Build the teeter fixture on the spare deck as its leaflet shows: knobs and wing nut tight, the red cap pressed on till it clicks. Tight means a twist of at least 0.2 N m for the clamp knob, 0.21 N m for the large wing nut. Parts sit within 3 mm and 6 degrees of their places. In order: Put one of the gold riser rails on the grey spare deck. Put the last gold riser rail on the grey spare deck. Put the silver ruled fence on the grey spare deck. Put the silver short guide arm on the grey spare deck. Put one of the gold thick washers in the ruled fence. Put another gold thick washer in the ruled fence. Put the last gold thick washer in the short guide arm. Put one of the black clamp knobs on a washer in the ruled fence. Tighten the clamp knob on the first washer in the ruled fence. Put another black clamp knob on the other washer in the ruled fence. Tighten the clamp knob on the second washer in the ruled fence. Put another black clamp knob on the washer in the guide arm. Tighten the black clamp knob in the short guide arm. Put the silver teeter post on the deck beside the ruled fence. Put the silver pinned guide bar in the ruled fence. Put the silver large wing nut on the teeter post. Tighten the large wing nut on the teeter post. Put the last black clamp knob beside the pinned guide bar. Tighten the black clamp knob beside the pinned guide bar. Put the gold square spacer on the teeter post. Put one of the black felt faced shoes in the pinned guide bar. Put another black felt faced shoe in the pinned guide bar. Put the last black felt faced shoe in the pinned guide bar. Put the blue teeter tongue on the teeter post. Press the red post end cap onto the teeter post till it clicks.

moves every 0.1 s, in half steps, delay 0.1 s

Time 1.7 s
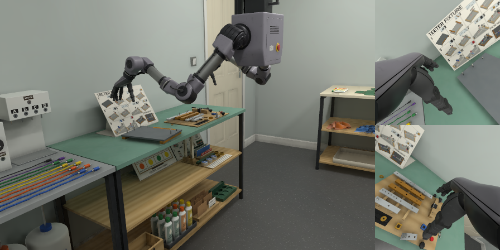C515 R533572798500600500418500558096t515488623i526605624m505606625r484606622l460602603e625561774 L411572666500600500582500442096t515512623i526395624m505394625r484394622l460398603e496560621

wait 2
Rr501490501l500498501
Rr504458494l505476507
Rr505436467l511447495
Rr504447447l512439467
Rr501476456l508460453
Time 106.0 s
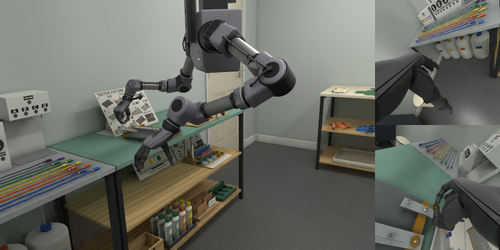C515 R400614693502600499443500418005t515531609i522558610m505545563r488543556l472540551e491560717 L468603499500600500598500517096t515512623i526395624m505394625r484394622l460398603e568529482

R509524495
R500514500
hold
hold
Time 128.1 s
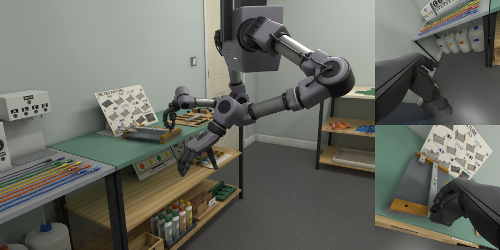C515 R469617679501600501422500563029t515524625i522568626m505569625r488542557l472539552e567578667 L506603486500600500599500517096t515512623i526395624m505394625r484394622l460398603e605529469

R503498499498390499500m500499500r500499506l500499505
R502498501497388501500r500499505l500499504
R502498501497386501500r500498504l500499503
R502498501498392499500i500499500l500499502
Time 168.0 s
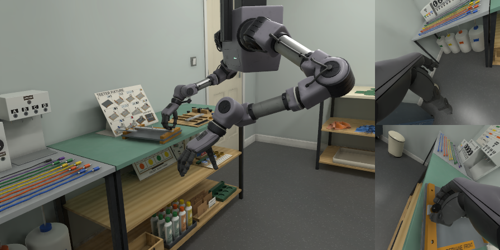C515 R470618679500600501423500436028t515525624i522568625m505568626r489540566l473537560e560543721 L506603487500600500599500517096t515512623i526395624m505394625r484394622l460398603e605529469

hold
R499500497
hold
hold
hold
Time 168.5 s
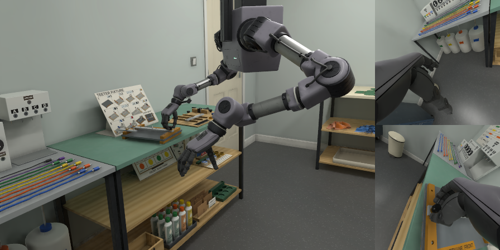C515 R470618678500600501423500436028t515525624i522568625m505568626r489540566l473537560e560543721 L506603487500600500599500517096t515512623i526395624m505394625r484394622l460398603e605529469

Rt500503500i500497500m500497500
R500500500500502500500t500505500i500495500m500494500
R500500500500506500500t500505500i500495500
R500500500500512500500t500505500i499495500m500494500
R501502498498532499500t500501500i500499500m500498499
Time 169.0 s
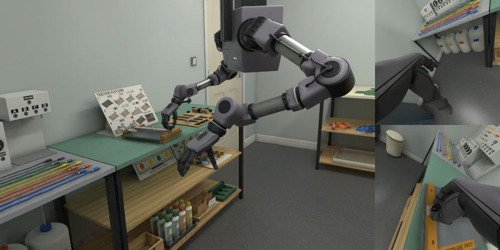C515 R470617678500600501421500439020t515528625i522563625m505564626r489540566l473537560e561543720 L506603487500600500599500517096t515512623i526395624m505394625r484394622l460398603e605529469

R501502498500556500500t501510497i500496498m500494497r500500499l500500499
R501502498500578500500t503519494i499492497m500490495r500500497l500500497
R498502499500590500500t503524491i499489496m500487494
R498500499502598501500r500500497
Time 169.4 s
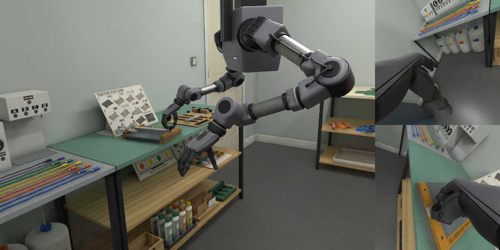C515 R470618678500600500402500480017t514530624i522562625m505564626r489540564l473537558e569553710 L506603487500600500599500517096t515512623i526395624m505394625r484394622l460398603e605529469

R498500499502596501500m500486494r500500497l500500498
R498500499502584501500l500500498
R498500499502564501500t504522492r500500497l500500498
R500500500503536499500r500501497l500500498
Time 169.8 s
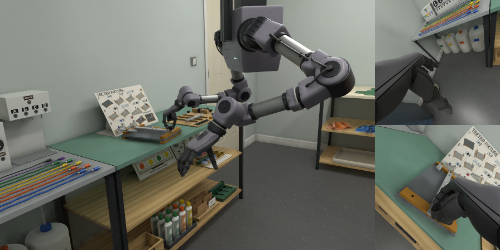C515 R470618678500600500410500543017t513531624i522561625m505564625r489540561l473537555e574572682 L506603486500600500599500517096t515512623i526395624m505394625r484394622l460398603e605529469

R500500500501512498500
Rr500501497l500501498
hold
Rt503517495i499492498m500489496
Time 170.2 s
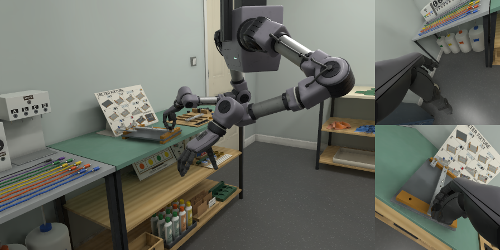C515 R469618678500600500414500551017t514531624i522561625m505564625r488541557l473538553e572575675 L506603487500600500599500517096t515512623i526395624m505394625r484394622l460398603e605529469

Rt501506499i500497500m500496499r500500501l500499500
R502500501500498500500t500499500i500501500m500501500l500499501
R502500501500496500500
R502500501500492500500i500501499
R502500501500478500500t500499500i500501500m500501500
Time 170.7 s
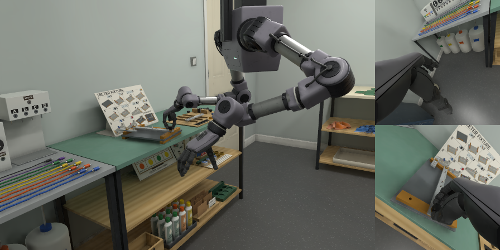C515 R470618678500600500413500550020t514529624i522563625m505566626r488541558l473537553e572575676 L506603487500600500599500517096t515512623i526395624m505394625r484394622l460398603e605529469

R502500501500462500500t500497500i500503500m500503500
R502500501500458500500t500496500i500504500m500504500
R500500500500460500500t500497500
R500498500500476500500t501499500m500501499r500499503l500500502
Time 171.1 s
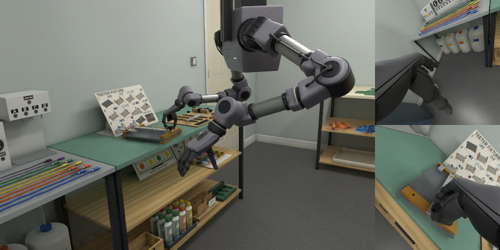C515 R470618678500600501404500529025t513527624i522566625m505568626r488541558l473537554e574570685 L506603487500600500599500517096t515512623i526395624m505394625r484394622l460398603e605529469

R500498500m500499499r500499505l500500504
Rt501500500i500501500r500499506l500500504
Rr500500505l500500504
Rt501501500m500499500r500500504
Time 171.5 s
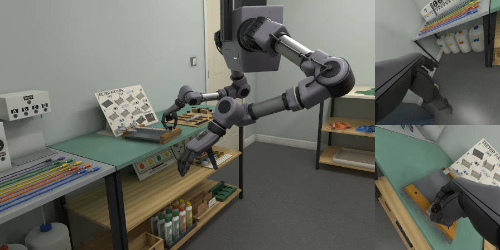C515 R470618678500600501402500519028t514526624i522568625m505569625r489540562l473537557e574568690 L506603486500600500599500517096t515512623i526395624m505394625r484394622l460398603e605529469

Rt501504500i500497500m500496500
hold
R499500502t500504500m500496500
Rt500503500i500497500m500496500
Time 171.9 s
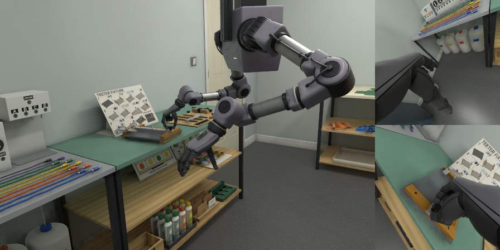C515 R470618678500600501402500519022t515528624i522566625m505566625r489540566l473537559e574568690 L506603487500600500599500517096t515512623i526395624m505394625r484394622l460398603e605529469

Rt500499500m500496500
Ri500497501m500501500
R500500500500502500500i500497501m500501500
R500502500500506500500i500496500
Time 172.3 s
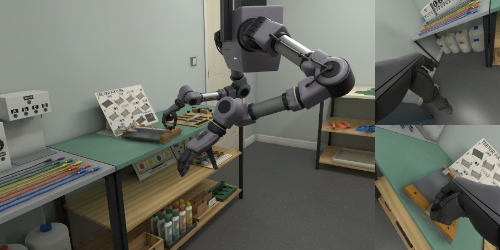C515 R470617679500600501402500519021t515528624i522563625m505564625r489540566l473537559e574568691 L506603487500600500599500517096t515512623i526395624m505394625r484394622l460398603e605529469

R500502500500516500500t500504499i500497499m500498499
R500500500500524500500t501512497i500494498m500494498r500500497l500501498
R501500498500530500500t501515496i499493497m500493497l500500497
R500500500500530500500t501515496i499492497m500493497r500500497
